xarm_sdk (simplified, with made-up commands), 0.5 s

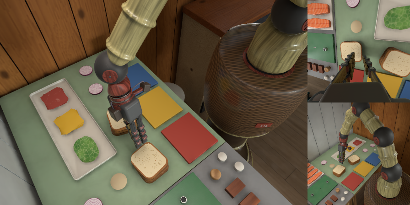R 280 -488 113, 19 16 -97, -72 -65 -25, 27. Base. Camera 616 -441 759, -59 2 -80, 4 100 0
arm.set_servo_cartesian([280.2, -487.7, 113.4, -165.4, -0.5, -48.2])
arm.set_gripper_position(174)
base.move(0.0, 0.0, 0.0)

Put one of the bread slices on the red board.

arm.set_servo_cartesian([286.6, -485.6, 80.2, -165.4, -0.5, -48.2])
base.move(0.0, -0.2, 0.0)
